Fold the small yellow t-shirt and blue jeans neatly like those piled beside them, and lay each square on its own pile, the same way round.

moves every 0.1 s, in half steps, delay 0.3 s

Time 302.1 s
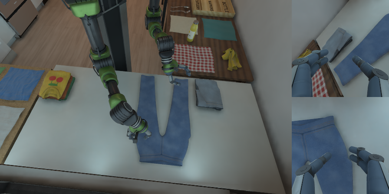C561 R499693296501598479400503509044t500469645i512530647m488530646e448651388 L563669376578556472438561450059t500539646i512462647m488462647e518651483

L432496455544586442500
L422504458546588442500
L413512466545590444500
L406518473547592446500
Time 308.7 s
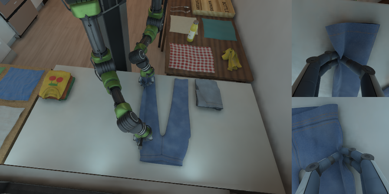C561 R504705295499599489400500509000t500493641i512508644m488510644e451651381 L508705389494599485599505491000t500506641i512492643m488491644e522651480

Rt500508497i500492497m500492497 Lm500507497
Lt500492497m500507497
hold
Li500506498
Lm500508498
Li500507497m500508497
L502500504
Lt500492496
Lm500508497
L500500502
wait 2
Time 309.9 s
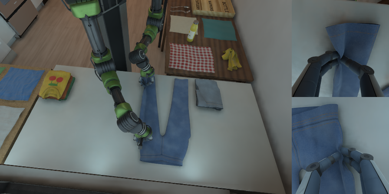C561 R504705295499599489400500509000t500493642i512508645m488510645e451651381 L508705389494599485599505491000t500506642i512493644m488492645e522651481

R502492500 L500492502498500498500
R502484500 L502484502
R506476501 L506476503498500496500
R506470501 L508470503498498496500
R510468501498500500500 L510468503498500496500i500507497
R510466501 L510464501496500496500
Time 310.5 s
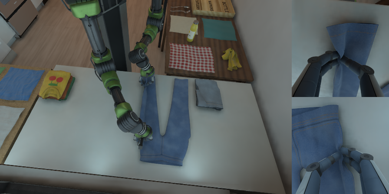C561 R505704295499599489400500509000t500493642i512508645m488509645e451651381 L509704389494599485600504491000t500506642i512493644m488492645e522651481

R514464501496500500500 L514462501
R516462501496500502500 L518460500
R520462500 L522458500498500502500
R522460500498500504500 L528456499498500504500
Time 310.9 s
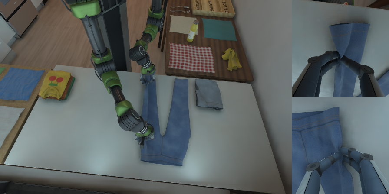C561 R506699295499599489400500509000t500493642i512508645m488509645e452651380 L510698389497599483600502491000t500506642i512493644m488492645e522651481

R526462498497500506500 L532456501497500506500
R528462501495500508500 L536458499497500506500
R530464499497500508500m500492497 L538460500499500508500
R534466499497500510500 L540464498499500510500
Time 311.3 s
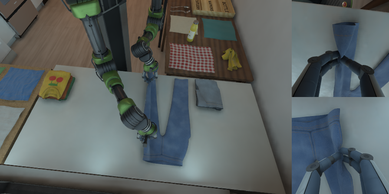C561 R510692295497599487400498509000t500493642i512508645m488509645e453650379 L514691389496598482600503491000t500506642i512493644m488492645e522651482

R536470499497500510500 L542466498499500512500
R538472500499500512500 L544468498499500512500
R540474500499500512500t500508497 L546472498499498512500
R540476498499500512500i500492497 L548476499499498514500
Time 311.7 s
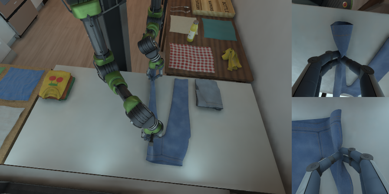C561 R515687294492599485401493509000t500493642i512508645m488509645e456650376 L521685388491598482599508491000t500506642i512493644m488492645e521651482

R540482498499500514500m500492497 L548482499499498516500
R540484498499500514500t500508496i500491496m500491496 L546486500500500516500
R540488498499500514500t500509496 L546488500500500516500
R538490500499500514500 L546490498500500516500
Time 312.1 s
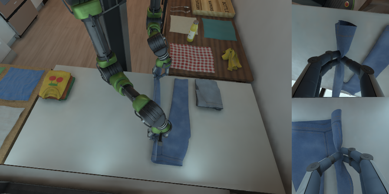C561 R521683294486598484401487509000t500494642i512508645m488509645e461648371 L528681387484597481599515492000t500506642i512493644m488492645e519651481

R538492498499500514500 L544492498500500516500
R536494497499500514500 L542496498500500516500
R536496499499500514500 L540498500501500514500
R534498499499498512500 L540498500501500514500
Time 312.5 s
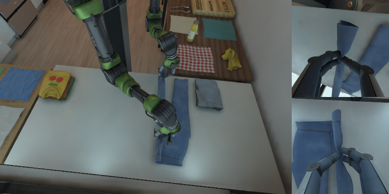C561 R528681293477596484403478509000t500494642i512508645m488509645e468646367 L536678387473595482596526492000t500506642i512493644m488492645e518651479

R532498501499498512500 L536500499501500514500
R528500499499498510500 L534502499501500514500
R528500501499500510500 L530504499501500512500
R524502500499500508500 L528504501501500510500
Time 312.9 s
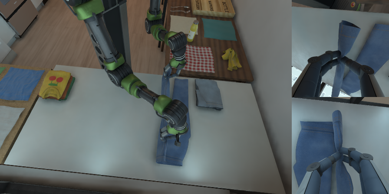C561 R534681292469594483405470509000t500494642i512508645m488509645e474643363 L543678386465592482593535492000t500506642i512493644m488492645e519651474

R522502500499500506500 L524504500501500508500
R516504500499500506500 L520504502501500508500
R510502499 L512502501
hold
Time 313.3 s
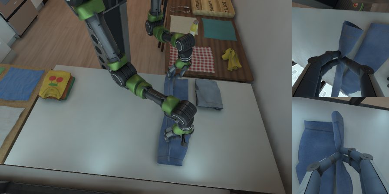C561 R539681292464592483407465509000t500494642i512508645m488509645e479641361 L548679386458589483591541492000t500506642i512493644m488492645e521651471

hold
hold
hold
hold
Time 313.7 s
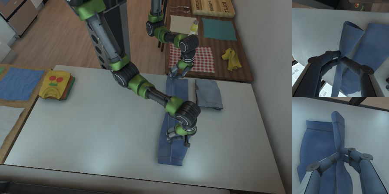C561 R541682292462591483408463509000t500494642i512508645m488509645e482639359 L551679386455588483589544492000t500506642i512493644m488492645e522651469

R500498502 L500504502
R502500502 L502510502500500502500
R504500500 L502516502499500506500
R506502501500500502500 L504518502499500508500
R508502501 L504520502501500508500
R510504501500500504500 L506524503501500508500
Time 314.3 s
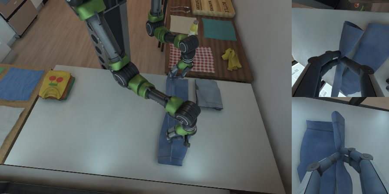C561 R541682292462591483408463509000t500494642i512508645m488509645e482639359 L551681386455588483589545492000t500506642i512493644m488492645e522651469

R510504499 L508528501501500510500
R512504499500500504500 L510530501501500510500
R514506499499500506500 L512528501499500510500
R516506500499498506500 L516526501499498510500
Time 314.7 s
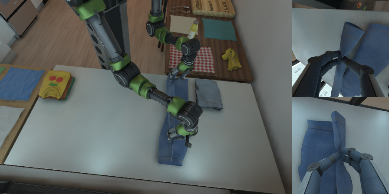C561 R542683292460590483408461509000t500494642i512508645m488509645e483638359 L551684386450585484587549493000t500506642i512493644m488492645e522651468

R520508500499498506500 L522520502501500510500
R522510500 L528514501501500508500
R524512500500500504500 L532510499501500508500
R524514498 L534510499501500508500
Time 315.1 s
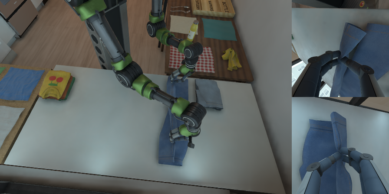C561 R545684291458589483409458508000t500494642i512508645m488509645e486636358 L554689385445582484583555493000t500506642i512493644m488492645e523651467

R522514498500500504500 L532508499501500508500
R520514500 L530506499499500508500
R520514500500500504500 L526506500499500508500
R516514500 L524506500499500508500
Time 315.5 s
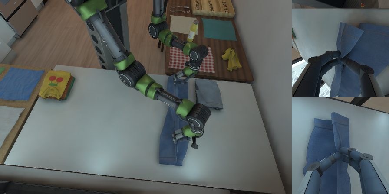C561 R549686291455588483411456508000t500494642i512508645m488509645e490634356 L559691385441579485580559493000t500506642i512493644m488492645e526650464

R514512499500500502500 L520504500501500506500
R512512501 L516504500
hold
R502502500500500500500
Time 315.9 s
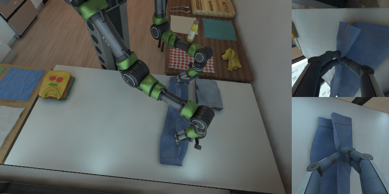C561 R552689291453587483412454508000t500494642i512508645m488509645e494631354 L564693385437576485577563493000t500506642i512493644m488492645e530650461

L500498502
hold
hold
hold
R502500500 L504500502500500502500
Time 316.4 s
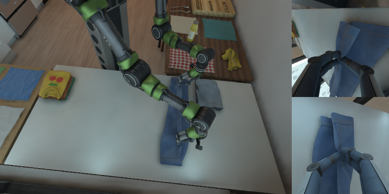C561 R554690291453587483412454508000t500494642i512508645m488509645e495629354 L565693384436575485577564494000t500506642i512493644m488492645e532649459

R506504501500500502500 L508504501
R510508501 L512506501500500504500
R512512501 L516508500
R514514499 L520510500500500504500
R514518499500500502500 L522512500
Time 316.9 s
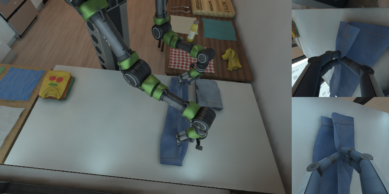C561 R554691291453587483412454508000t500494642i512508645m488509645e496629353 L566693384435575485576565494000t500506642i512493644m488492645e532649459

R512520499 L522514500500500504500
R512520499500500502500 L520514500
R512520501500500502500 L518514500500500504500
R512520501 L516514501
